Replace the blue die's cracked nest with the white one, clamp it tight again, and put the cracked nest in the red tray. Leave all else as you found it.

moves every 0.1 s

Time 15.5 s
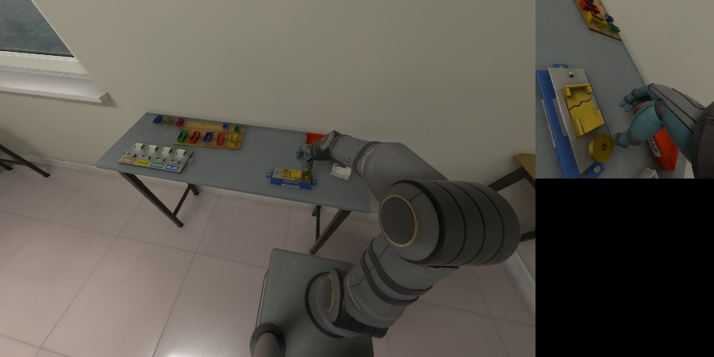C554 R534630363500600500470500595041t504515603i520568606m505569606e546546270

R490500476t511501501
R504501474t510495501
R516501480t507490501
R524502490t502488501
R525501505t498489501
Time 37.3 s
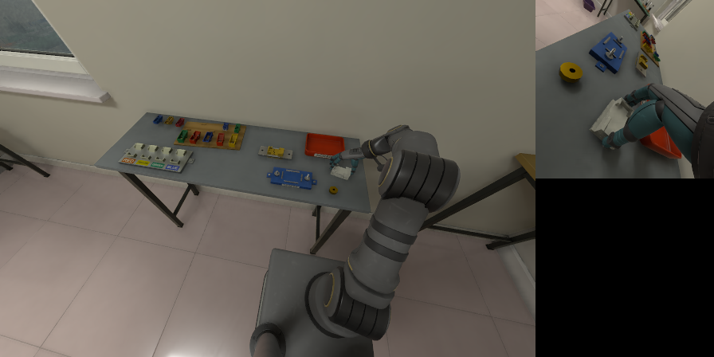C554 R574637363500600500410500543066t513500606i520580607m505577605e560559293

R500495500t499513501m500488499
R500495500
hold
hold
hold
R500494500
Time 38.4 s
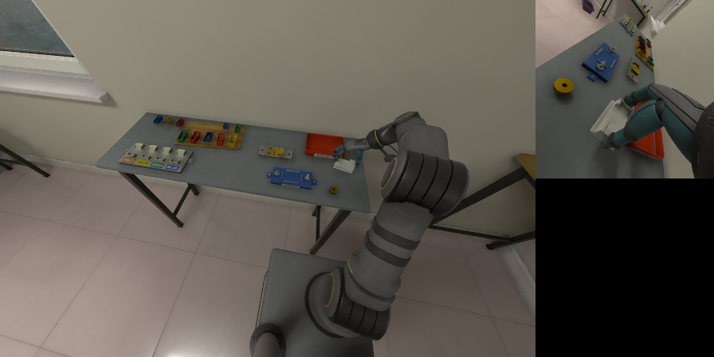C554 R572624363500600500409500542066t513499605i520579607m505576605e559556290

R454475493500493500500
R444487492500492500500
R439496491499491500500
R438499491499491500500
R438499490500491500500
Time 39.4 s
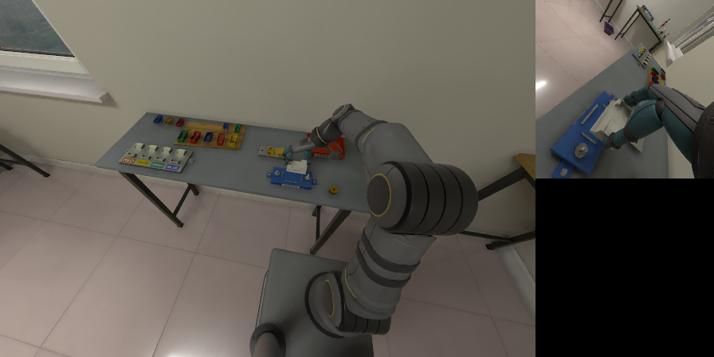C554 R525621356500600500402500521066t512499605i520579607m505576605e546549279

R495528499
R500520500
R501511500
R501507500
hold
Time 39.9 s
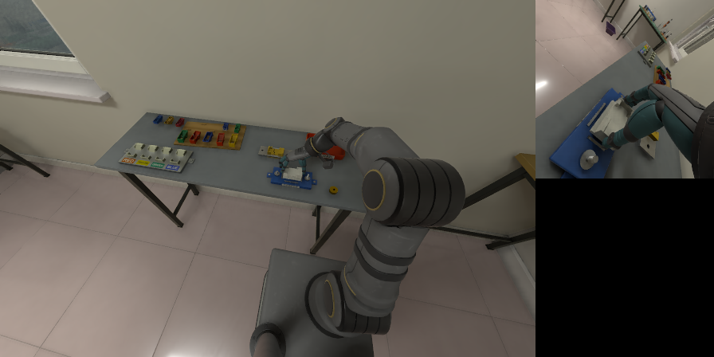C554 R523630355500600500402500520066t512499605i520579607m505576605e546550282

Rt501513501i499498500m500489499
hold
hold
hold
R500501500499499500500
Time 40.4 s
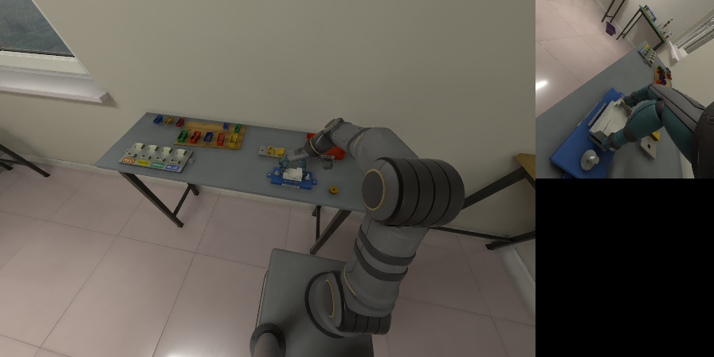C554 R523630355500600500402500520066t513498605i519578607m505575606e546550282

R500504500
R500506501499499501500
R501507501
R501506500t499515501i501500500m500491499
R501505500t499511501m500493499
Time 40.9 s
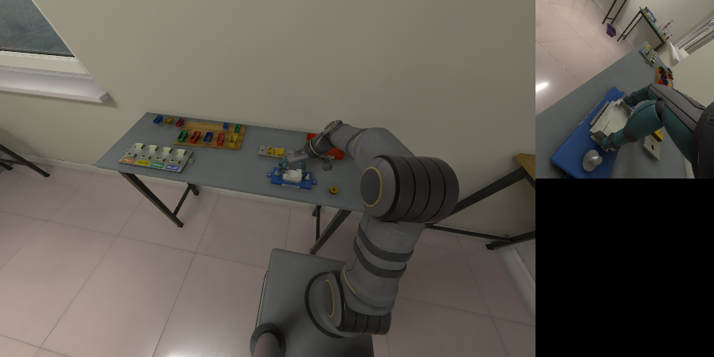C554 R523633355499600499402499519066t513499605i520578607m505575606e546551284

Rt500504501i499500500m500498500
Rt500499500i499500500m500501500
Rt500499500i499501500
Rt500499500i500502500m500502500
Rt500498500m500502500
hold
hold
R500500500
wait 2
R501494500
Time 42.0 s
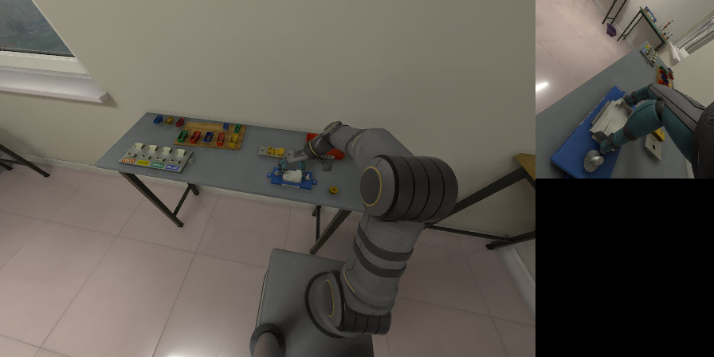C554 R523633355499600499402499519072t513495605i519579607m506579606e546551284

R501487500t500502500i501509498m500503500
R500475502500502500500t500503501i501506499m500501500
R498468504500505500500t500509502i500502500m500497500
R496470509500511500500t500500499i500502499m500502499
R495478513500517500500t500499499i500498500m500502500
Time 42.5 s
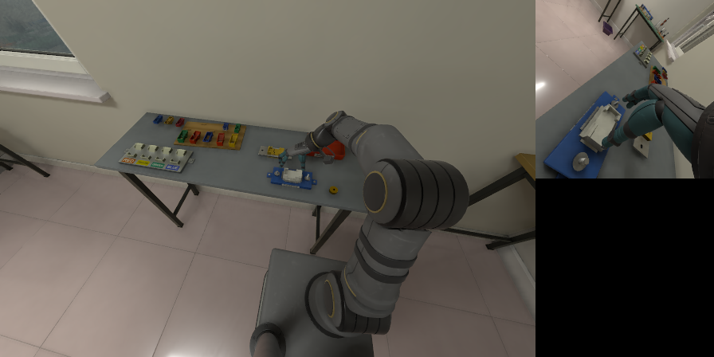C554 R522624357499600499403499524068t513500606i520583606m506578605e546549281

R494489516500522500500i500500499m500503500
R494494517500523500500i500501499
R493498517500523500500
R494499517500523500500i500503498
R493500517500523500500i501503498
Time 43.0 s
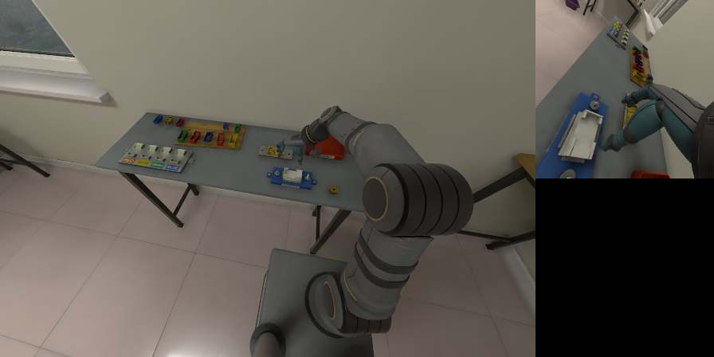C554 R519621364499600499416500555071t513497605i519579607m506581605e544548279

R493501516500523500500t500506501i500505499m500497500
R493501516500522499500t499500500i501506498m500501500
R493501516501522499500t500499500i500503499m500501500
R494501517500523499500i500501499
R494501517500523500500i500501499
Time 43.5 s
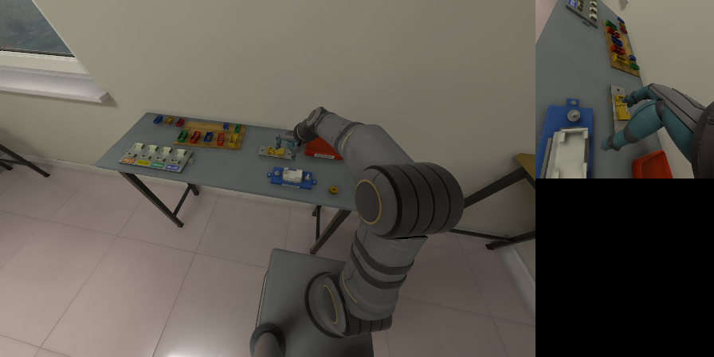C554 R516621371500600499439501580071t513497605i520580607m506582605e541549279

R493501517500523500500
R493501517501523500500
R493501517501523500500t500501500i500507498m500499500
R493501516500523500500t500508501i500504499m500496500
R493501516500523500500t500515501i500499500m500493500
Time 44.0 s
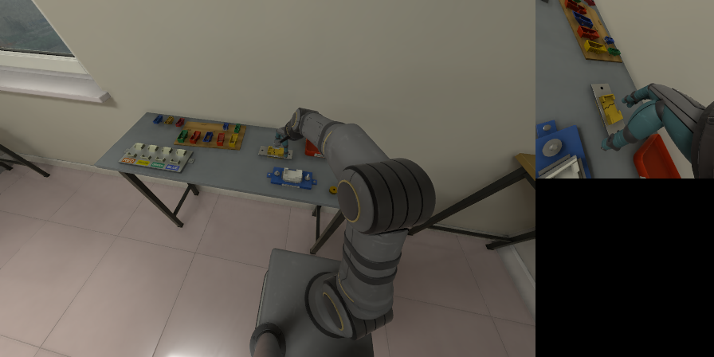C554 R513622378500600499470501595070t513499605i519581607m506580605e536550281

R493502517500523500500t500516501i500496501m500492500e474509507
R493503517501523500500t500493499i501501499m500504500
R493505517501523500500i501504498
R494509516501523499500i501505498
R494513516500522500500t500495499i500504498
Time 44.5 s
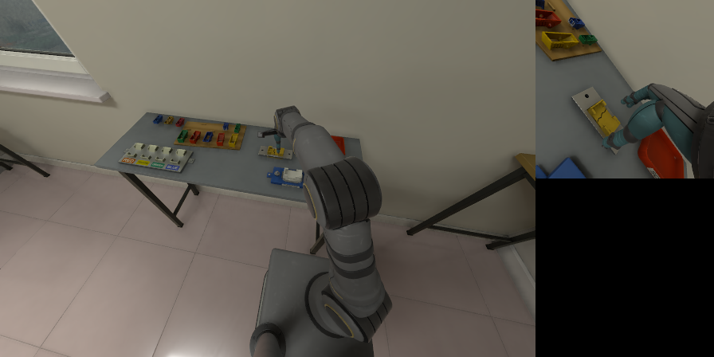C554 R510624385500600500504500600068t513499605i520578607m506581606e524555285

R496516512500516500500i500501499
R497516508500510500500i500501499
R500511503i500501499
Ri500505498
Ri501506498
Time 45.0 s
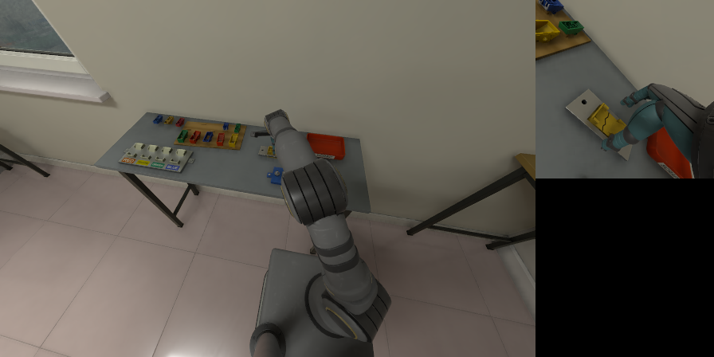C554 R509629389500600500519500598069t513497605i519576608m506582605e518560288

R501500499t500502500i501509498m500498500
Ri501506498
Ri500504498
Ri500502499
hold
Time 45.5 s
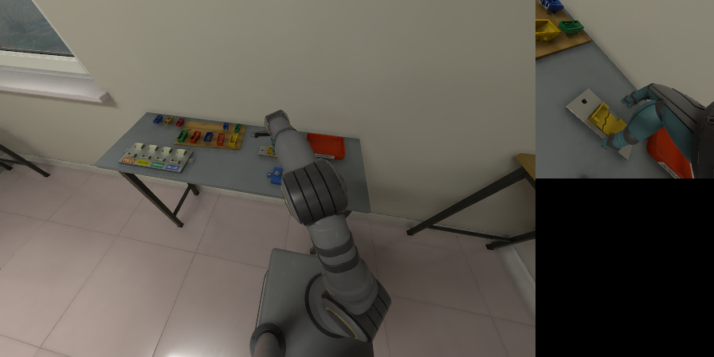C554 R509629389500600500519500598068t513499605i520579607m506580605e518560288

Ri500503498
Rt500502500i500507498m500499500
Rt500507501i500504499m500496500
Rt500499500i500503499m500500499
Ri500501499m500501500
Ri500501499
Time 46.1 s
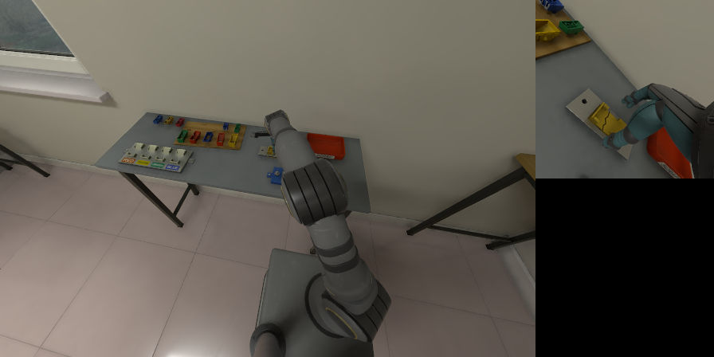C554 R509629389500600500519500598067t513500605i519579607m506580605e518560288

Ri501502498
Ri501503498
Ri501504498
Rt500505501i500506499m500497500
Rt500512501i500502500m500494500
R501500500t501517500i500498500m500492499
R501505501t501514499i500495501m500493499
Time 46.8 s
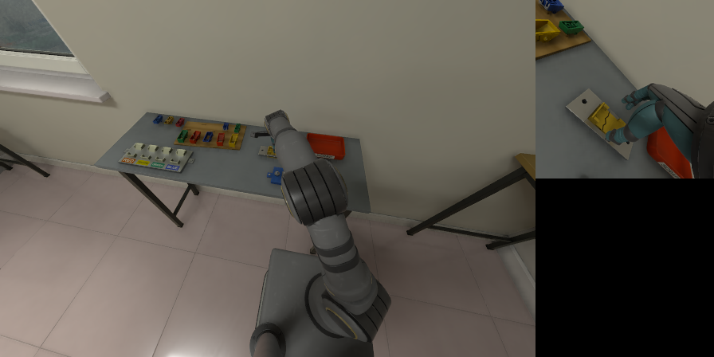C554 R509629389500600500519500598051t513512605i520578607m506573605e518560288

R501511501t500490499i500502498m500505500
R501519501i500506498
R501523500i500506498
R501521500i500505498
R501516500i500504498
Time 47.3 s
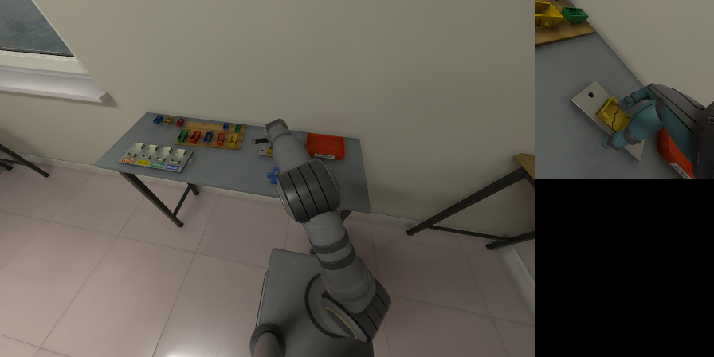C554 R509638389500600500519500598067t513500605i519579607m506579605e517562290

Ri501504498
Rt500505500i500506498m500498500
Rt500512501i500502500m500494500
Rt500501500i500506498m500498500
R501500500t500503499i501502498m500495500
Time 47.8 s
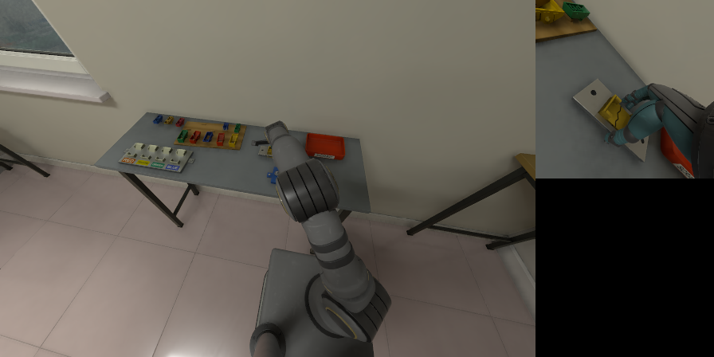C554 R509639389500600500519500598061t513505605i520582606m506576605e516563291

Rt500496499m500495500
Ri500497499
Ri500495500m500495500
Rt500498500i500494500m500495500
Ri500494500m500499500
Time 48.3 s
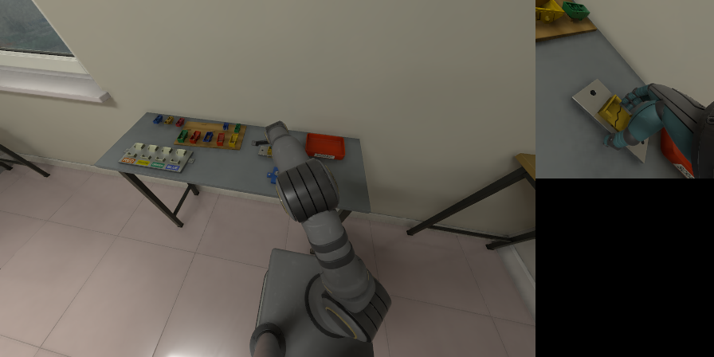C554 R509639389500600500519500598058t513502604i520577605m505569605e516563291

Ri500494500m500501500
Ri500494500
Ri500494500
Ri500495500
Ri500495500
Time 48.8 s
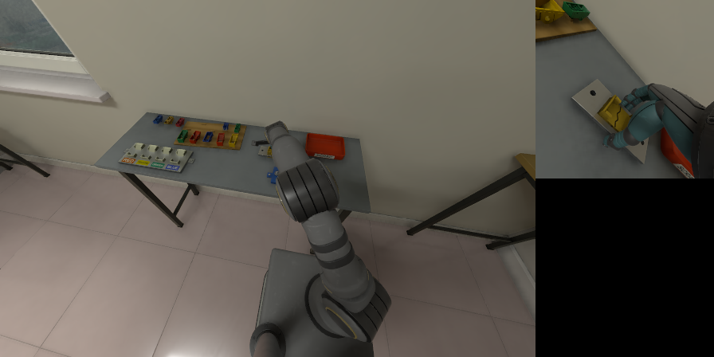C554 R509639389500600500519500598055t513502604i520569605m506570605e516563291

Rt500502500i500499500m500499500
Rt500508500i500498500m500497499
Rt500514500i500495500m500494499
Rt501517499i499493499m500492498
Ri499492499m500493499
Rt501517499i499489499m500491499
R501499500
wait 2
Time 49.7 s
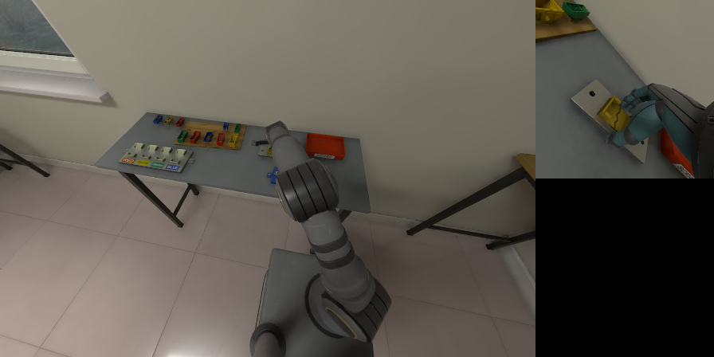C554 R509639389500600500519500598049t513506605i520566605m506567605e516563291

hold
R501494500
R501488500
R501480500
R501475498
R505467491
